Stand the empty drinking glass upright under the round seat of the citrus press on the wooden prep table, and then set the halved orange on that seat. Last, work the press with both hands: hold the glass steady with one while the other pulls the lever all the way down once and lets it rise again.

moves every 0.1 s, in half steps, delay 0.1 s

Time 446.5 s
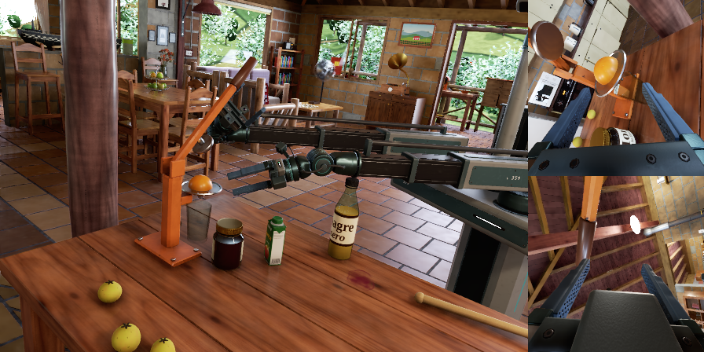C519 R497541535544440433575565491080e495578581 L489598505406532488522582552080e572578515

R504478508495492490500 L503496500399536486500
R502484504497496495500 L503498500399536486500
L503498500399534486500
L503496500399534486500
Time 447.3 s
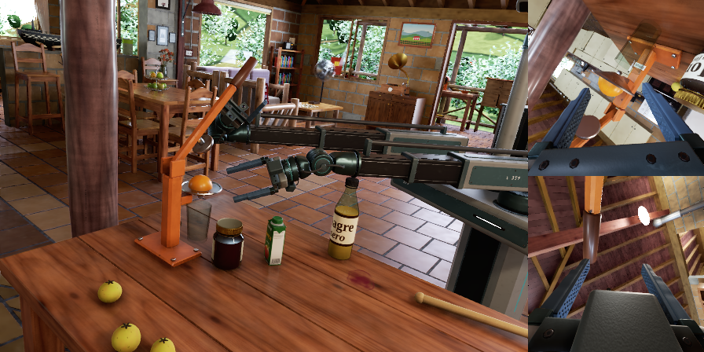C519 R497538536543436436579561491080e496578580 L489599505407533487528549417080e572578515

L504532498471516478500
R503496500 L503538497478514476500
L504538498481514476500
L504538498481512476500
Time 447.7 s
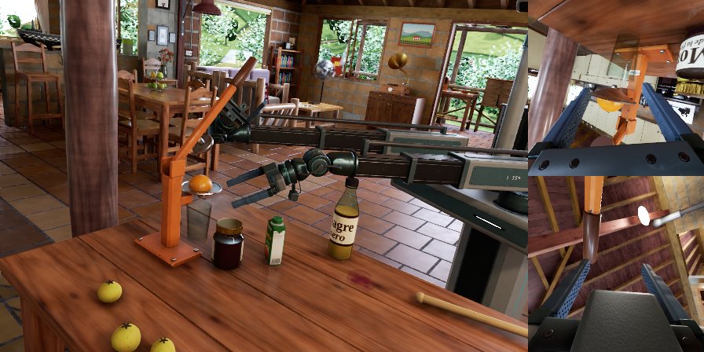C519 R497538536543436436579561492080e496578580 L489607504412547490524527407080e569578514

L505538497479512475500
L505536497481514476500
L505534497481512476500
L505530497484510479500
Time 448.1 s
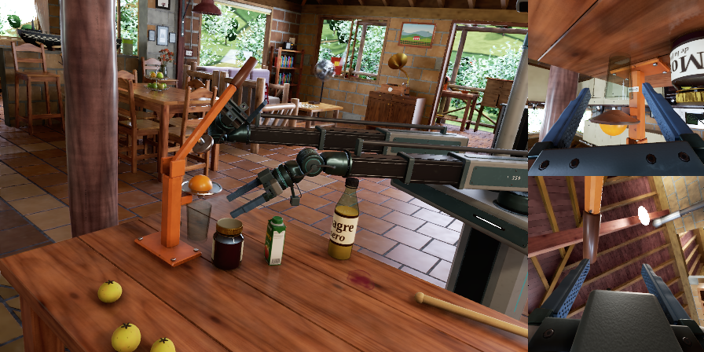C519 R497538536543436436579561492080e496578580 L490616504421560490518508402080e564578513

L504522498486510483500
L503510497492506491500
hold
hold
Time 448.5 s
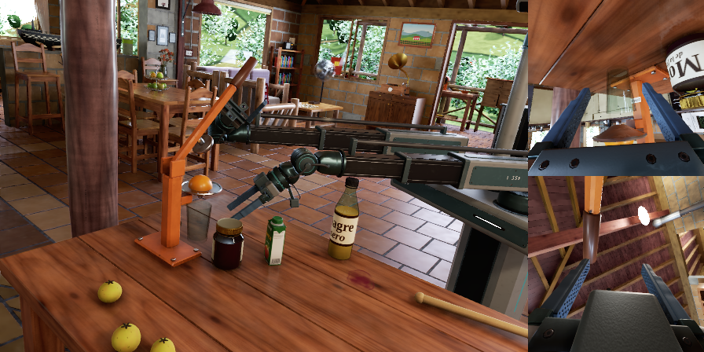C519 R497538536543436436579561492080e496578580 L490619503426566490514500401080e562578513

L503496500
hold
hold
hold
R504494498
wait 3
R494486479494500498500 L485496496
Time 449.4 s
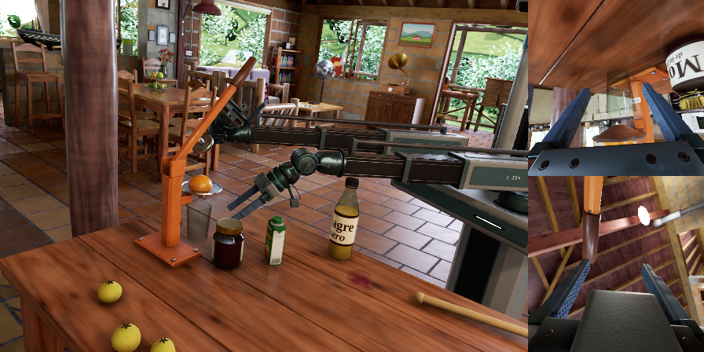C519 R497538536543436436579561491080e496578580 L490619503426566490514500401080e562578513

R484472457488500492500 L465496492
R475460442481500489500 L448496487
R474450438473502485500 L441496486
R479448448471502481500 L442496488
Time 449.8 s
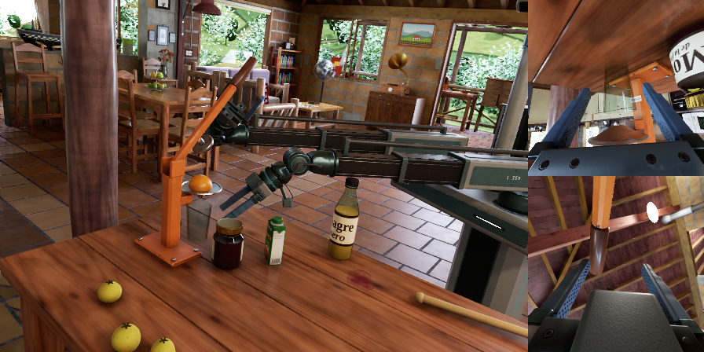C519 R492532526538427444582555485080e494578564 L481619501426566490514500401080e551578510

R485452461474502481475 L450494491
R493462478479502485500 L460494495
R498472487483500489500 L469494497
R500478494487500491500 L479494498
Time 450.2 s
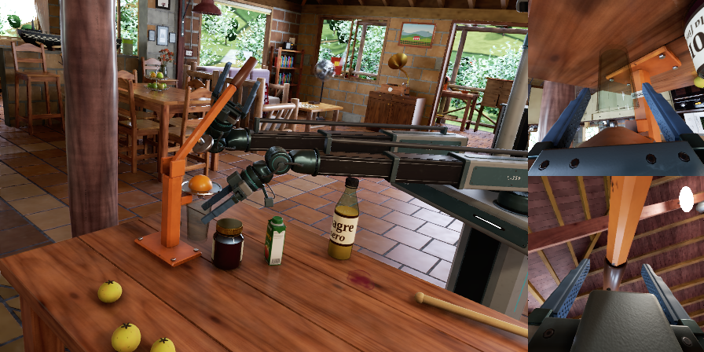C519 R489524519528414458588541475080e497578552 L471619500426566490514500401080e541578509

R501484496491500495500 L484494497
R503490497 L491494498
R503494500498500499500
hold
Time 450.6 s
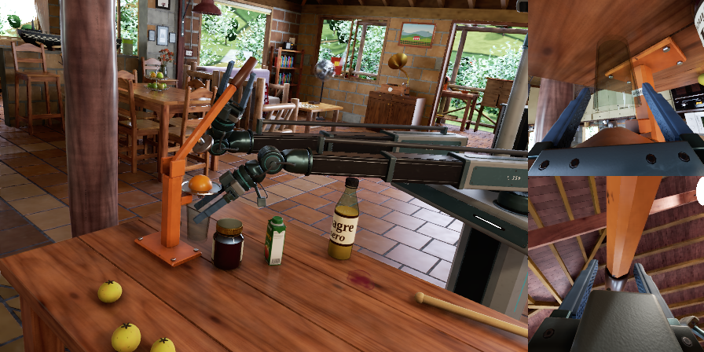C519 R489522518525411463589536473055e498578549 L467619499426566490514500401080e539578509

R503494500500500500466 L503496500500500500460
L503496500500500500460
L502494501500500500460
L502494501
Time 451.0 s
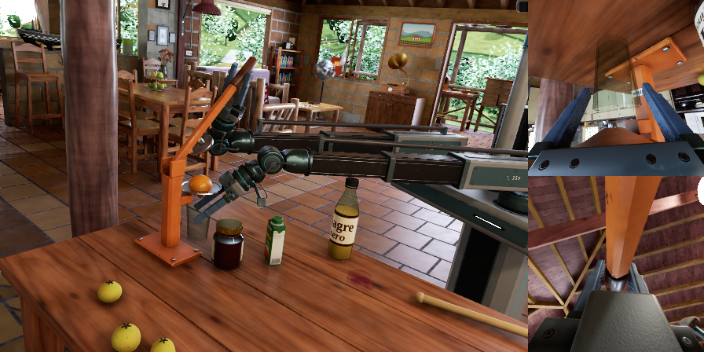C519 R489522518525410463589536473027e498578549 L467619499426566490514500401080e539578509

L502494501500500500460
L503494500500500500460
R502494501500500500490 L503494500500500500490
L501496498500500500490
L500496500500500500490
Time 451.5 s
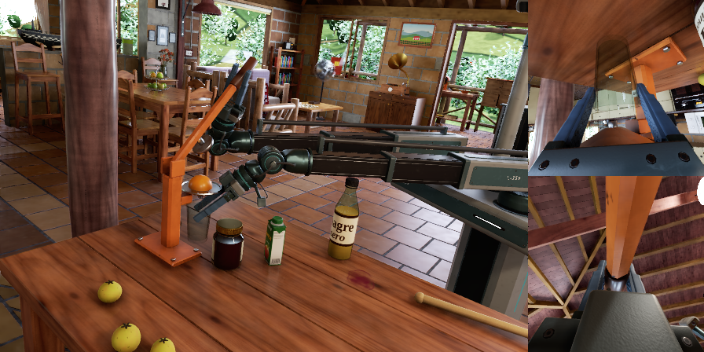C519 R489522518525410463589536473027e498578549 L467619499426566490514500401062e539578509

hold
hold
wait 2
R509506505509498505500
R515516510519498508505
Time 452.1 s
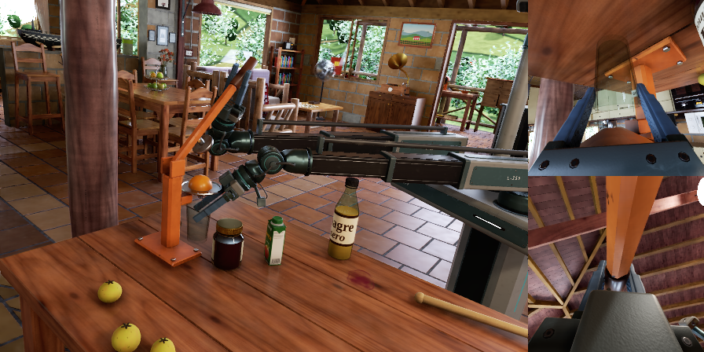C519 R489523518525411461589537473027e498578550 L467619499426566490514500401062e539578509

R523530517527498515500 L502496501
R526540519531500519500
R527546520532504522500
R527550520529506522500
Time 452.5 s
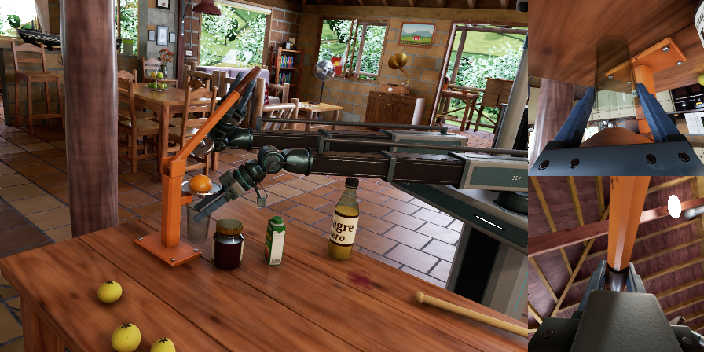C519 R493531521534424444584551481028e497578563 L467619499426566490514500401062e539578509

R526552519527510523500
R524554518526512525500
R523556517525512526500
R522556514524514528506 L501498498498500499500
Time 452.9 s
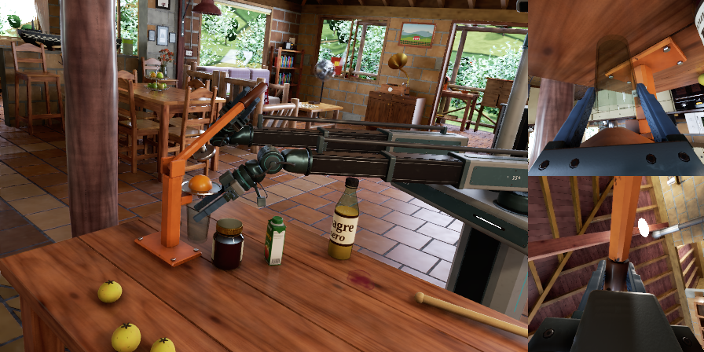C519 R497542525540443428573568487028e498578575 L467619499426566490514500401062e539578509

R521556512521514528504
R519556511519514530500 L503498500
R519556508517514533500
R518556507517512533500
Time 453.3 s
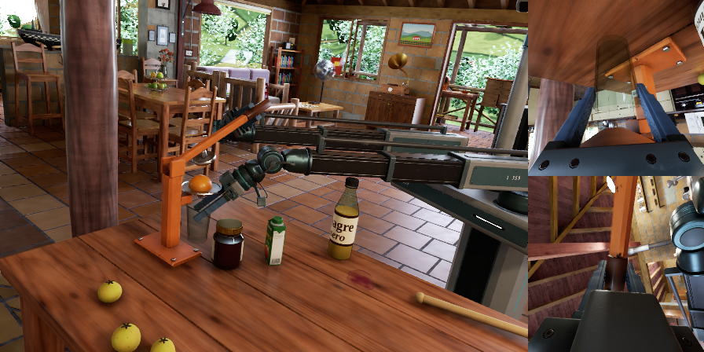C519 R500554529541462417556582490027e500578584 L467619499426566489514500401062e538578509

R517554504515510531500
R516554503514510536506
R516556503513510537504
R514556502513508537500
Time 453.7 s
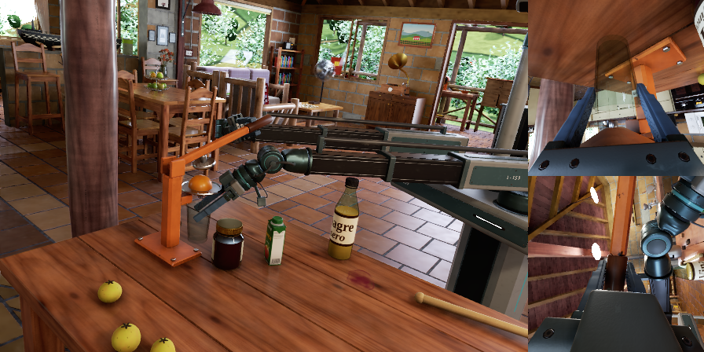C519 R501565531541479411535593494028e501578589 L467619499426566489514500401062e539578509

R514556499513506537500
R513554498512506539500
R511552496510506537500 L501500498
R508550496510504537500
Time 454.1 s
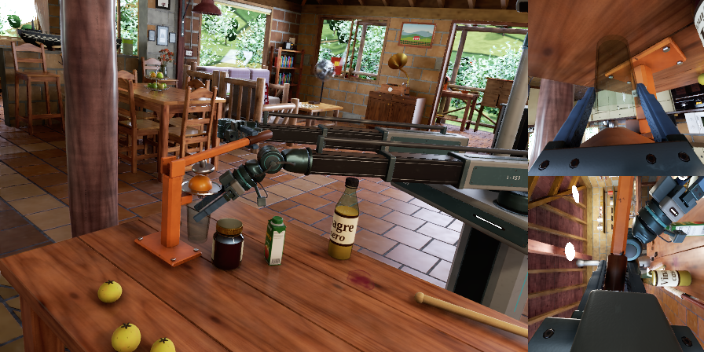C519 R502575532540496408510599500028e503578592 L467619499426566489514500401062e538578509

R508550496510502537500
R505546497509502536500
R505540497508502531500
R505536497509500526500
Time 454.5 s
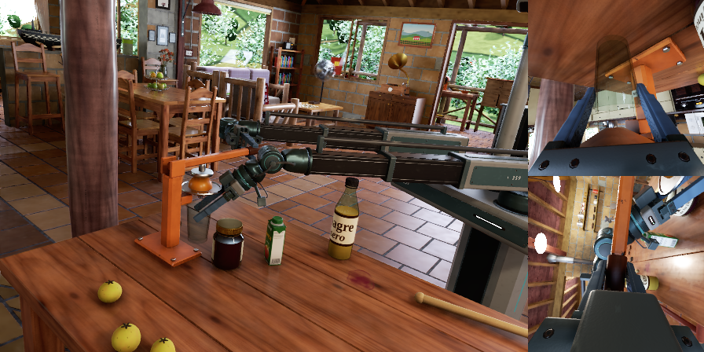C519 R501584533537509408487599505028e504578593 L467619499426567490514500401062e538578509

R505530497507498522500 L501500498500500497500
R505524497506498518500
R505518497
R505514497505500507500
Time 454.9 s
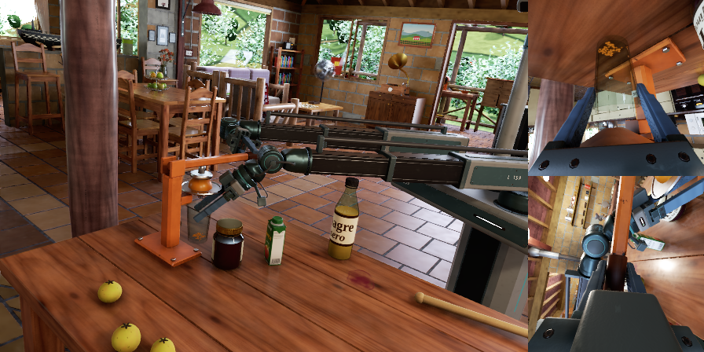C519 R501587533537514408478597506029e504577593 L468619499426567490514500401062e538577509

L500500500500500500500
hold
hold
hold
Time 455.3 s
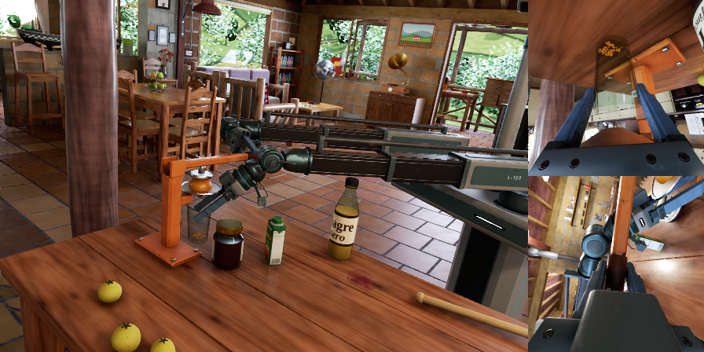C519 R501587533536514408478597506028e504578593 L468619499426567490514500401062e538578509

hold
L498502499
hold
L498502499
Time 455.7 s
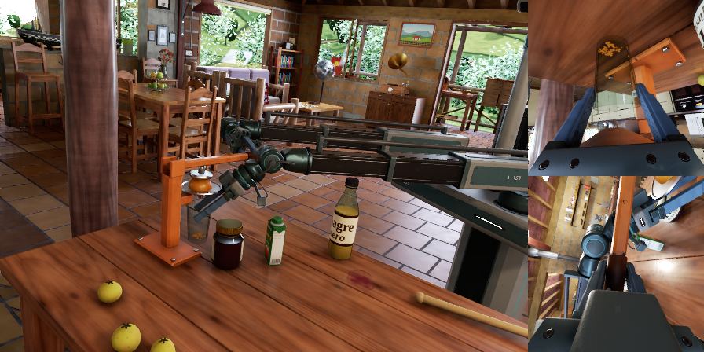C519 R501587533536514408478597506028e504578593 L468619499427567490514500401062e538578508

hold
hold
R507500495502500494500
R507488495500500484500
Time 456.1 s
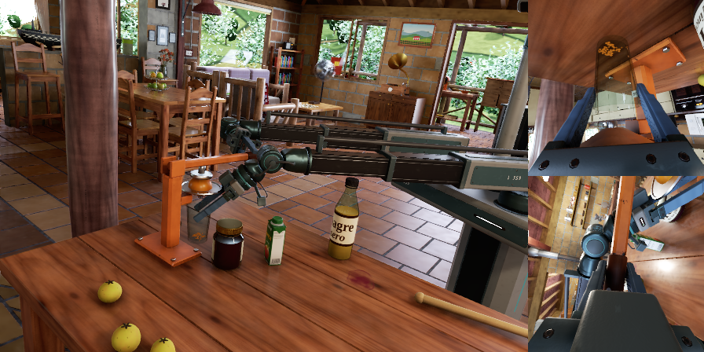C519 R501586533537513408480598507028e504578593 L467619499426567490514500401062e538578508

R508472494497498476500
R508462494493498471500
R506456492493496468500 L500500500
R506456492493496465500
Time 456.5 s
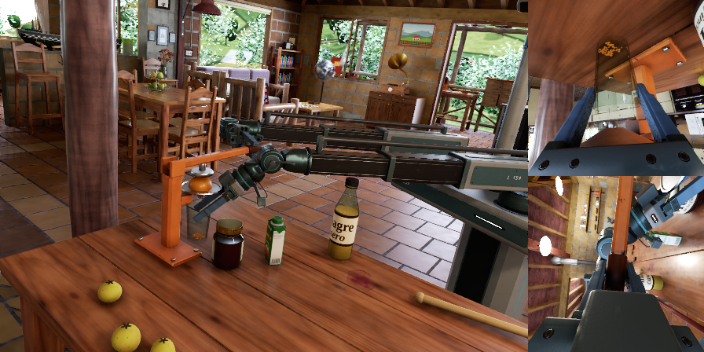C519 R502578532539501408502600502027e503578592 L467619499426567490514500401062e538578508

R504454493493494465500
R502450491492494467500
R501448490490492465500
R499446489490490465506
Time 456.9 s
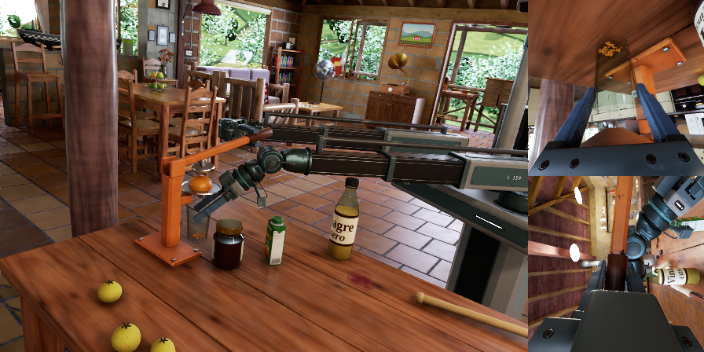C519 R502568531541485410528596497028e502578590 L467619499426567490514500401062e538578508

R498446487489490467504
R496446486487490468506
R493444486487488468504
R493444486485486469500
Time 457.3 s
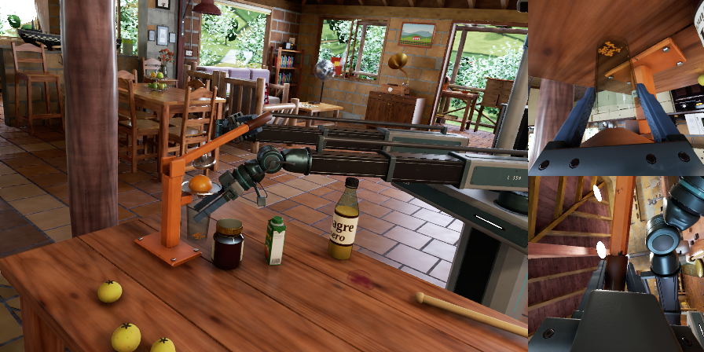C519 R501557529542466416552585491028e500578585 L467619499426567490514500401062e538578509

R493442484483486470500 L500498500
R491440482482486472507
R490440481479486472505
R489440482478486473500
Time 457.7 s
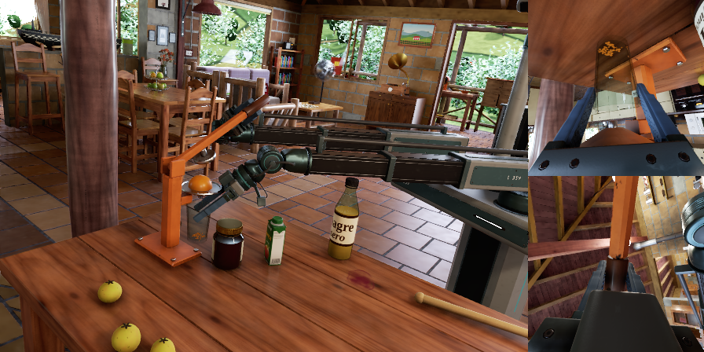C519 R498545526541447426570571488028e498578577 L467619499426567490514500401062e538578509

R487440481477488475500
R486440480473488477500
R486442480471490478500
R486444480470492480490 L500498500500500500500
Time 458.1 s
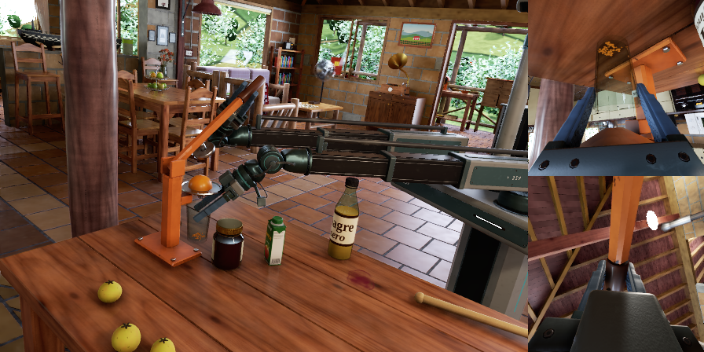C519 R493532522535427441583554483028e496578565 L467619499426567490514500401062e538578509

R487450481470496483500
R490456484470498485540
R493466489475500489540
R500476494482502493540
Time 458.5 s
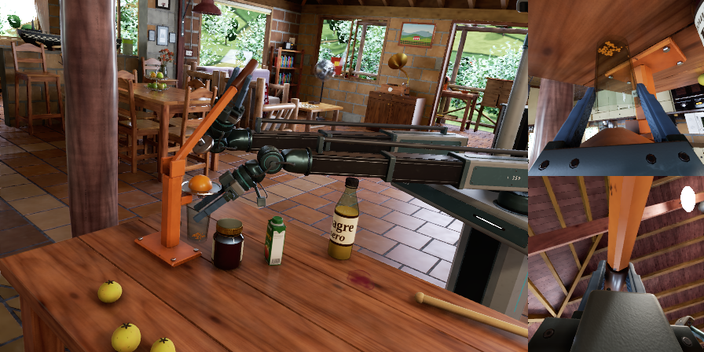C519 R489524518527413458589539476027e497578552 L467619499426566490514500401062e539578509

R505486497490502497540 L500496500
R505488497496500499540 L500494500
R504494495500498500540
R503496500502500501530
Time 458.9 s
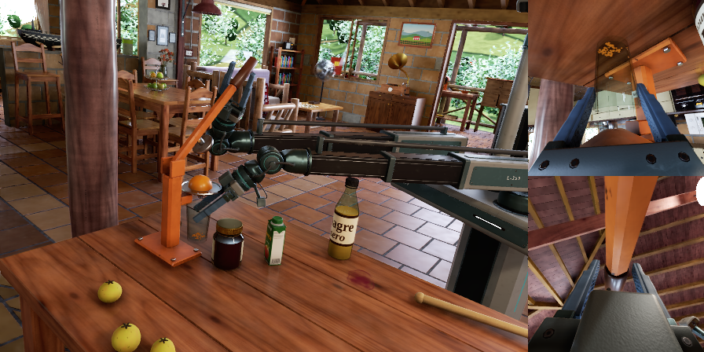C519 R489522518525411462589536473064e498578550 L467620499426567490514500401062e538578509

hold
hold
R503494500
L503494500
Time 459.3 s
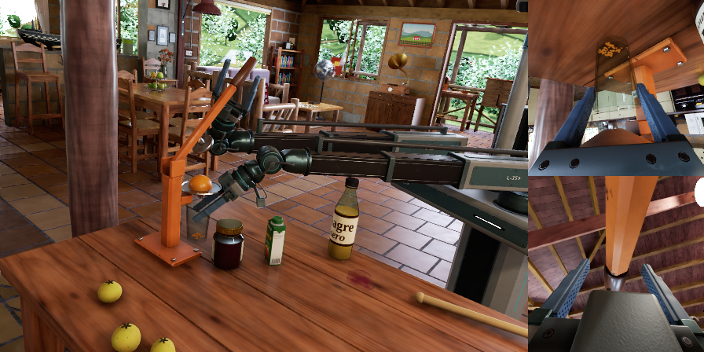C519 R489523518525411462589537473080e498578550 L467620499426567490514500401062e538578509

hold
hold
hold
hold
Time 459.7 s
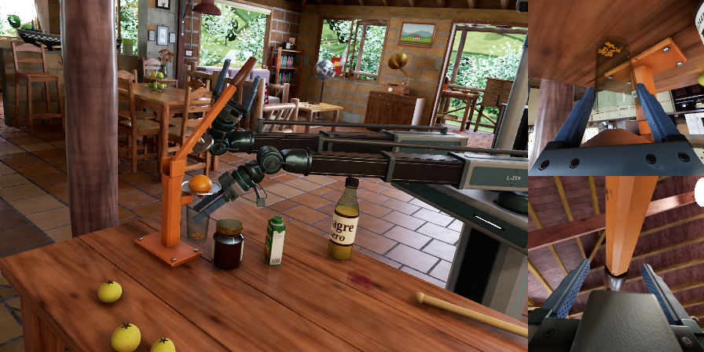C519 R489523518525411462589537473080e498578550 L467620499426567490514500401062e538578509

L504494501499500502500
hold
hold
hold
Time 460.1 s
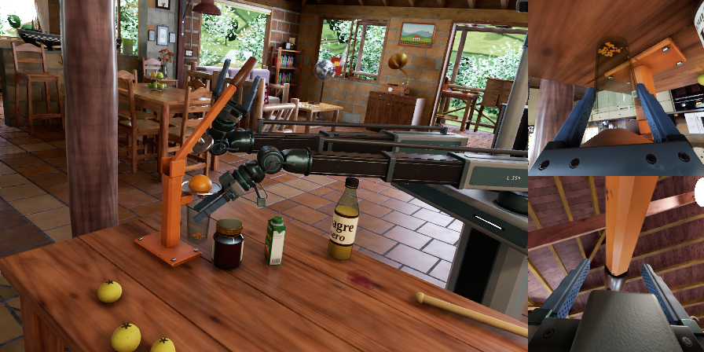C519 R489523518525411462589537473080e498578550 L467620499426566489514500401062e539578509

L503494500500500500518
hold
hold
hold
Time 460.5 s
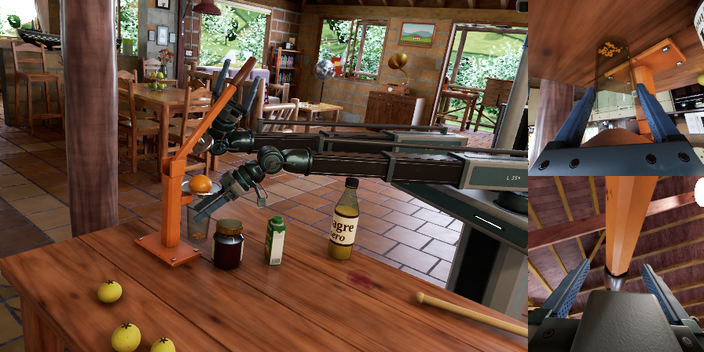C519 R489523518525411462589537473080e498578550 L467620499426566489514500401062e539578509

hold
hold
R503498503503500503500 L509494502
R505506507509500508500 L526494504
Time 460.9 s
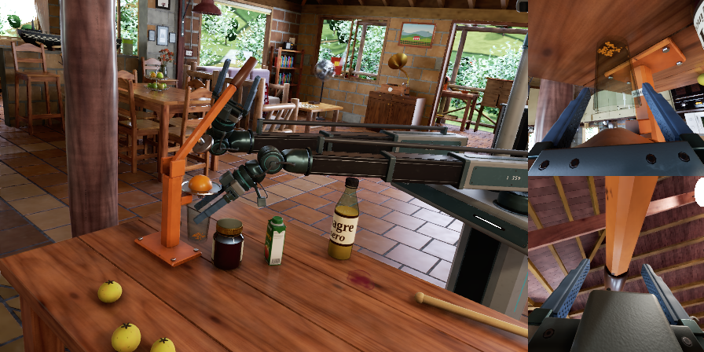C519 R489523518526412461589538474080e498578551 L468620499426566489514500401080e539578509

R507518514517500511500 L545494506
R512530523525500516500 L560494509
R519538540529498519500 L571494513
R527544555529498519500 L575494514
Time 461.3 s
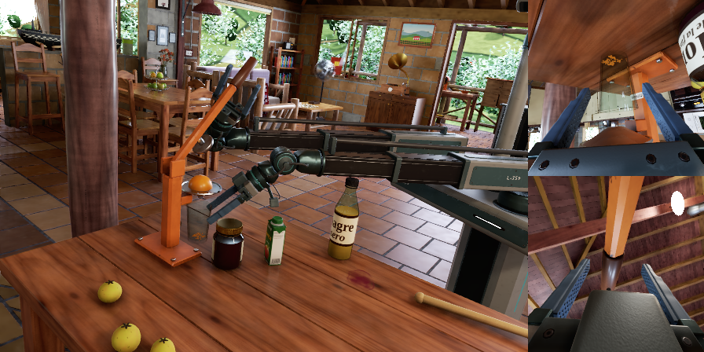C519 R490529522534421449585549480080e495578559 L478620501426566489514500401080e547578510

R532542561527498518500 L569496514
R530532560520498514500 L556496514
R523520543512498508500 L539496510
R513506519 L519496503
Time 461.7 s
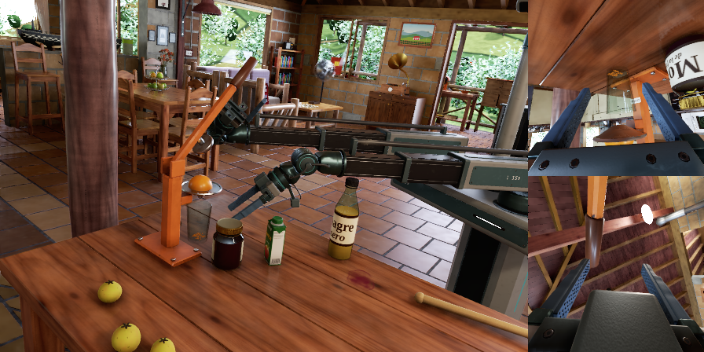C519 R497538536543435437579561491080e496578579 L492619504426566489514500401080e564578513

R505498504502500501500
hold
hold
hold
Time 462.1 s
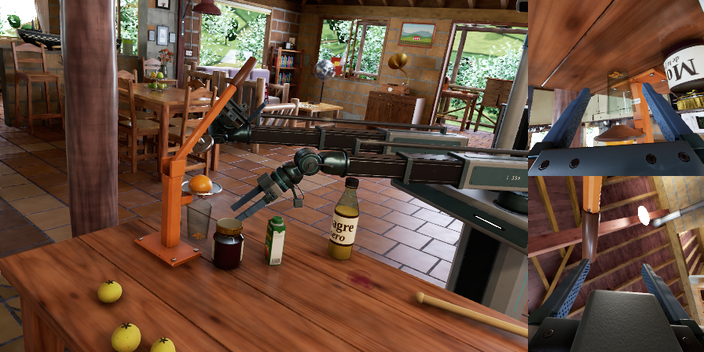C519 R497538536543436436579561492080e496578580 L493620504426566489514500401080e564578513

hold
hold
hold
hold
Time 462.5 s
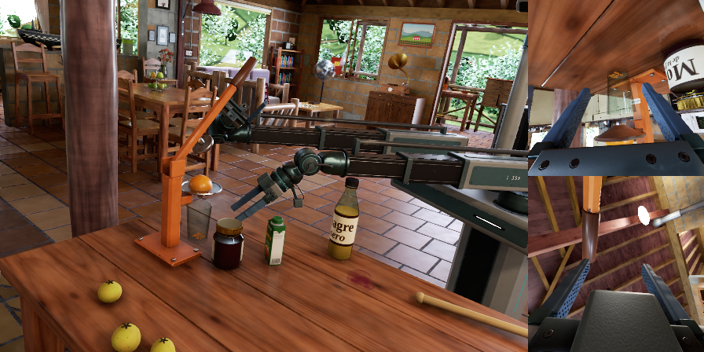C519 R497538536543436436579561492080e496578580 L493620504426566489514500401080e564578513

hold
hold
hold
hold
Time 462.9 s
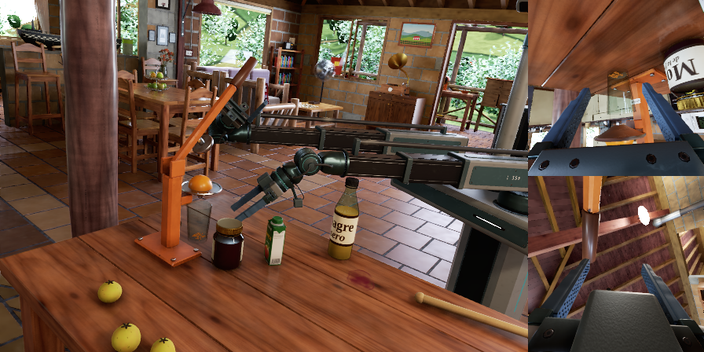C519 R497538536543436436579561492080e496578580 L493620504426566489514500401080e564578513

hold
hold
hold
hold
